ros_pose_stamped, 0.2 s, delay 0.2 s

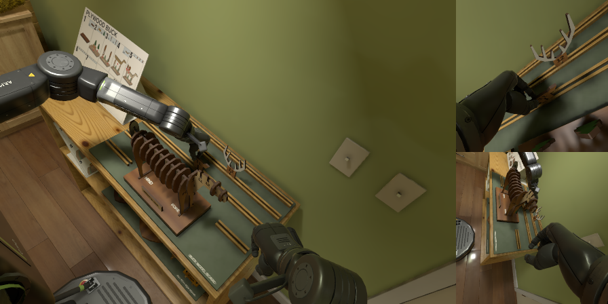R 375 -352 1155, 0 0 -100, 58 82 0, 5, tips 15 32 125, 16 61 125, 6 44 74, -10 41 66, -21 39 60. L 581 37 941, -11 0 -99, -99 0 11, 0, tips 15 -38 125, 17 -55 126, 7 -44 71, -10 -40 63, -21 -39 57. Base. Camera 145 -382 1703, 54 36 -76, 68 -72 14
right_pose: {position: {x: 0.3752, y: -0.3523, z: 1.1551}, orientation: {x: 0.303, y: 0.953, z: -0.001, w: 0.001}}
right_gripper: {position: 0.0053}
right_thumb: {thumb_x: 0.0149, thumb_y: 0.0322, thumb_z: 0.1247}
right_index: {index_x: 0.0157, index_y: 0.0612, index_z: 0.1252}
right_middle: {middle_x: 0.0063, middle_y: 0.0439, middle_z: 0.0737}
right_ring: {ring_x: -0.0096, ring_y: 0.0408, ring_z: 0.0664}
right_little: {little_x: -0.0211, little_y: 0.0393, little_z: 0.0596}
left_pose: {position: {x: 0.5812, y: 0.0370, z: 0.9412}, orientation: {x: 0.705, y: -0.707, z: -0.039, w: 0.041}}
left_gripper: {position: 0.0000}
left_thumb: {thumb_x: 0.0153, thumb_y: -0.0381, thumb_z: 0.1246}
left_index: {index_x: 0.0167, index_y: -0.0549, index_z: 0.1263}
left_middle: {middle_x: 0.0066, middle_y: -0.0438, middle_z: 0.0714}
left_ring: {ring_x: -0.0097, ring_y: -0.0399, ring_z: 0.0634}
left_little: {little_x: -0.0211, little_y: -0.0390, little_z: 0.0572}
base: {forward: 0.0000, left: 0.0000, turn_left: 0.000}

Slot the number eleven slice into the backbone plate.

right_pose: {position: {x: 0.3750, y: -0.3521, z: 1.1552}, orientation: {x: 0.303, y: 0.953, z: -0.001, w: 0.001}}
right_gripper: {position: 0.0055}
right_thumb: {thumb_x: 0.0150, thumb_y: 0.0322, thumb_z: 0.1247}
right_index: {index_x: 0.0156, index_y: 0.0609, index_z: 0.1252}
right_middle: {middle_x: 0.0065, middle_y: 0.0440, middle_z: 0.0730}
right_little: {little_x: -0.0209, little_y: 0.0393, little_z: 0.0597}
left_pose: {position: {x: 0.5805, y: 0.0367, z: 0.9637}, orientation: {x: 0.702, y: -0.710, z: -0.040, w: 0.041}}
left_thumb: {thumb_x: 0.0159, thumb_y: -0.0462, thumb_z: 0.1220}
left_index: {index_x: 0.0175, index_y: -0.0449, index_z: 0.1233}
left_middle: {middle_x: 0.0066, middle_y: -0.0439, middle_z: 0.0667}
left_ring: {ring_x: -0.0097, ring_y: -0.0398, ring_z: 0.0589}
left_little: {little_x: -0.0207, little_y: -0.0390, little_z: 0.0547}
base: {forward: -0.0001, left: -0.0001, turn_left: 0.000}
